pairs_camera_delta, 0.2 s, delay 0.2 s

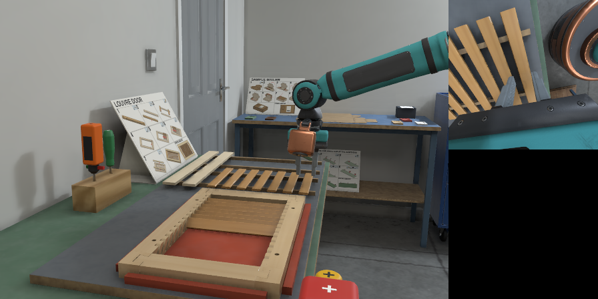R 240 63 1274, -1 98 21, 96 7 -28, 33. Camera 387, 0 -98 -20

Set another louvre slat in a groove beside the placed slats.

position x=+5 y=+5 z=+7 rotation rx=-0.4 ry=-1.1 rz=-0.9 grip=-1
